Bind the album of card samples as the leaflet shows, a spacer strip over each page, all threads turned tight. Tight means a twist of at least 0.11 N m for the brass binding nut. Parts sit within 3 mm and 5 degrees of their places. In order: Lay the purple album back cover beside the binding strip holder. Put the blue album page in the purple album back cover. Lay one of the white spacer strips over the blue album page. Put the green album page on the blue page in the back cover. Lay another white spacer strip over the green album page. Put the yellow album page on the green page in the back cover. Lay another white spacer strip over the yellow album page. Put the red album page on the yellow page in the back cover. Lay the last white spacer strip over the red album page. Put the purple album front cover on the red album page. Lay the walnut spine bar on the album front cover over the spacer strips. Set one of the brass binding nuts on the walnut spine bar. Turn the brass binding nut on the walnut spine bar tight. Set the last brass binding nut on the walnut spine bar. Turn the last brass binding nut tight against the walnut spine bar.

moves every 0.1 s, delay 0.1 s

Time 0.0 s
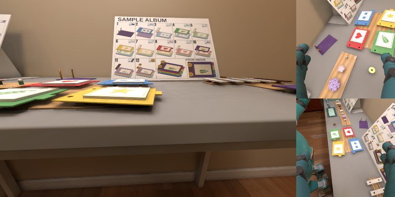C517 R552427290415549517516494599126t500425646i512574647m488574647e631468277 L401458299564556552541532415126t500575645i512426647m488426647e362477214 E483517

hold
R500498500 L500497500
R500492499e497494505 L500491499e500493500
R500484498501500500500e495487508 L500484499501500500500e501486500
R500478498e495481507 L500477499e501479500
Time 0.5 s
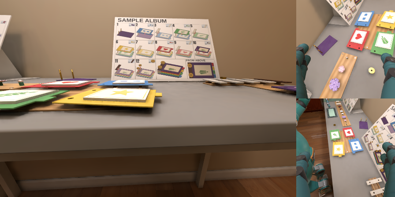C517 R552425290415549517516494599126t500425646i512574647m488574647e630467278 L401456299564556552541533415126t500575645i512426647m488426647e362476214 E483517

R501477499e496479504 L500475499e501477500
R501477499500500500500e497479502 L500476499e501478500
R500479499e498481501 L500479500501500500500e502480500
R500479499501500500500e498481500 L500479500e502480499
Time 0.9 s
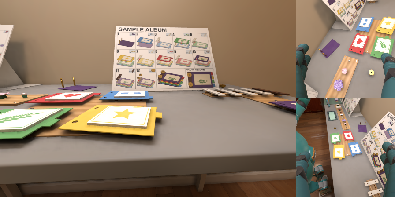C517 R552426289414549516514493599126t500425646i512574647m488574647e629468282 L401456296563556554542534416126t500575645i512426647m488426647e365477211 E483517

R500480499e498482499 L500480499e502479498
R500481499e498483499 L500481499e503480498
R500479499e498480498 L501478499e503477498
R500480499500500500500e498481498 L500479499e504478498
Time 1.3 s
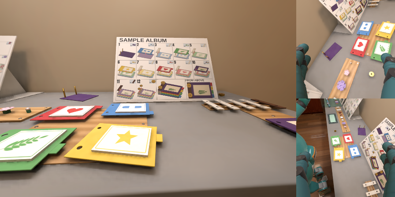C518 R551430287414549517515492599126t500425646i512574647m488574647e627473279 L400459295564555554542534416126t500575645i512426647m488426647e363481210 E483517

R500481500e498483498 L500482500e505479498
R500481501e497483497 L500483501e506479498
R500484502e496486496 L499487502e507481498
R499492504499500500500e495492497 L499495503499500500500e507488499
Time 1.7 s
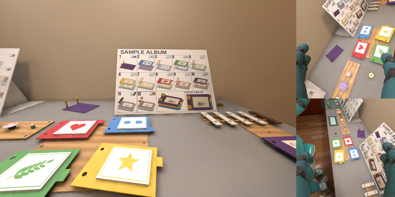C517 R550434282414548518516492598126t500425646i512574647m488574647e625478272 L400464292564555553540534415126t500575645i512426647m488426647e364485207 E483517

R498501506498500499500e495500501 L499504503498500500500e505497501
L499506503
R499500501
hold
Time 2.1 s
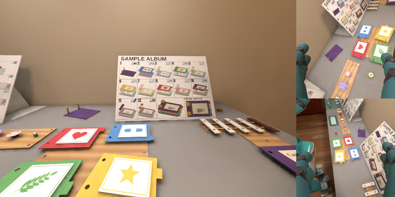C517 R550441287415550516515494599126t500425646i512574647m488574647e624483276 L400472295564556552541532415126t500575645i512426647m488426647e368489209 E483517

hold
L500505504500499500500t500496500i500504500m500504500
L500513510499499499500t500488500i500512500m500512500
L500522517498498498500t500488500i500512500m500512500
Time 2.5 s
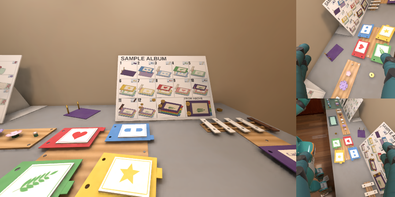C518 R552443290415549516515494599126t500425646i512574647m488574647e626485279 L401477300564556552542532415123t500570646i512431647m488431647e370492212 E483517

L500528522498496498500t500490500i500511500m500511500
L499532524497494498500t500493500i500511500m500511500
L499532525497493497500t500494500i500511500m500511500
L500532525497492496500t500494500i500511500m500511500
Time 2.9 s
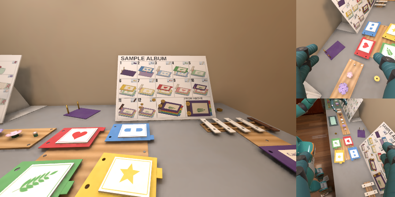C517 R550440287415549516515494599126t500425646i512574647m488574647e624482276 L400487307562556555550526417096t500559646i512446647m488446647e371496213 E483517

L500532525497492496500t500494500i500511500m500511500
L499532525497493497500t500493500i500511500m500511500
L499533525496493496500t500492500i500511500m500511500
L500532524496492496500t500491500i500512500m500512500
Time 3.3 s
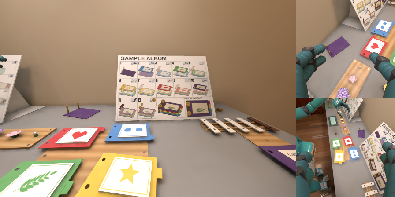C517 R550440287415549516515494599126t500425646i512574647m488574647e624482276 L400502319559556558560518422076t500551646i512458647m488458647e374502218 E483517

L500532524497492496500t500491500i500512500m500512500
L499532525497493496500t500491500i500512500m500512500
L499533525497493496500t500491500i500511500m500511500
L500532525497493496500t500489500i500506500m500506500
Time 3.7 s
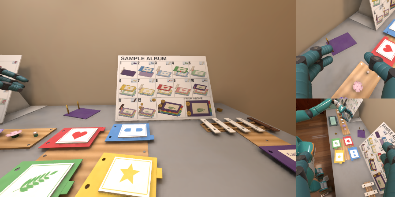C517 R550440287415549516515494599126t500425646i512574647m488574647e624482276 L399515329557555561568511428054t500542646i512470647m488470647e378507222 E483517

L500532526497493496500t500488500i500504500m500504500
L499529528497493496500t500488500
L500527529497493496500t500494498i500506498m500506498
L500525528498494497500t500496500i500501500m500501500
